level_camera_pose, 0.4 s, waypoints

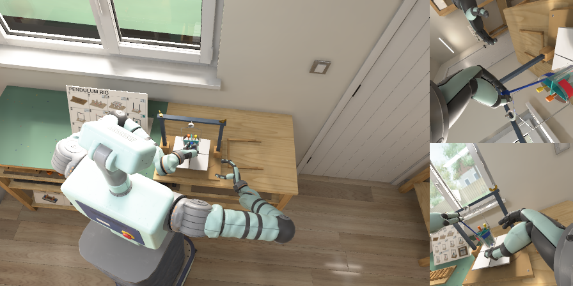R 116 1243 654, -89 26 39, 38 -10 92, 60, tips 13 3 105, 20 76 105, 5 75 105. L -20 1189 746, 4 35 94, -100 -3 5, 4, tips 12 -27 104, 13 -49 105, 6 -37 60. Base. Camera 1486, 6 84 54, 100 -7 0
R529811414411526539538490592060t500500500i500500500m500500500 L495797436504535594400497505004t500500500i500500500m500500500 B500500500

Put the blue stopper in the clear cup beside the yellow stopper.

R529811414412526539538490592060 L497799445497546589400499497000t500497499i500503499
